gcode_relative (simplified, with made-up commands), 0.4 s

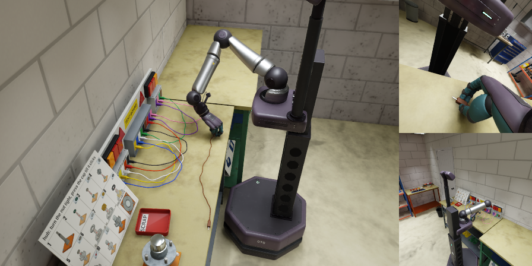R 333 114 875, -3 -10 -99, -96 28 0, 7, tips 15 36 123, 24 57 125, 7 58 124, -10 41 57, -22 41 52. Base. Camera 54 1603 2070, 19 -76 -62, -97 -24 0

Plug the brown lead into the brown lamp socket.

G91 G1 X0.5 Y-0.1 Z7.3 A0.0 B0.0 C0.0 S0.0
M100 (thumb) 0.0 -4.5 2.7
M100 (index) 0.2 1.6 1.0
M100 (middle) -0.1 1.1 1.1
M100 (ring) -0.4 1.7 -1.8
